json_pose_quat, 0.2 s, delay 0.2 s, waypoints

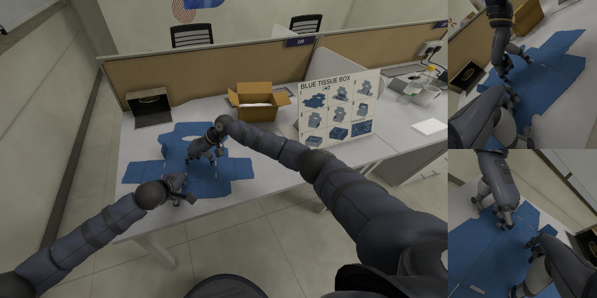R 590 -15 14, 1 -1 -100, 19 98 0, 59, tips 12 -4 124, 12 98 124, 6 44 73, -10 41 65, -22 40 58. L 479 66 -1, 5 -2 -100, -93 37 -5, 32, tips 17 -13 108, 16 -77 108, 6 -44 74, -10 -40 66, -21 -39 59. Base. Head -12 48. Camera 123 -16 606, 66 -14 -74, -21 -98 0
{"right": {"position": [0.590, -0.015, 0.014], "rotation": [0.008, 0.096, 0.995, -0.002], "gripper": 0.059, "thumb": [0.012, -0.004, 0.124], "index": [0.012, 0.098, 0.124], "middle": [0.006, 0.044, 0.073], "ring": [-0.010, 0.041, 0.065], "little": [-0.022, 0.040, 0.058]}, "left": {"position": [0.479, 0.066, -0.001], "rotation": [0.015, -0.563, 0.826, -0.023], "gripper": 0.032, "thumb": [0.017, -0.013, 0.108], "index": [0.016, -0.077, 0.108], "middle": [0.006, -0.044, 0.074], "ring": [-0.010, -0.040, 0.066], "little": [-0.021, -0.039, 0.059]}, "base": [0.000, 0.000, 0.000], "head": [-0.215, 0.837]}

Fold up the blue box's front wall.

{"right": {"position": [0.587, -0.017, 0.002], "rotation": [0.000, 0.095, 0.995, -0.001], "gripper": 0.058, "thumb": [0.015, -0.003, 0.124], "index": [0.015, 0.096, 0.126], "middle": [0.006, 0.044, 0.072], "ring": [-0.010, 0.041, 0.064], "little": [-0.021, 0.040, 0.058]}, "left": {"position": [0.489, 0.064, 0.018], "rotation": [0.017, -0.563, 0.826, -0.025], "gripper": 0.016, "thumb": [0.016, -0.020, 0.105]}, "head": [-0.217, 0.837]}
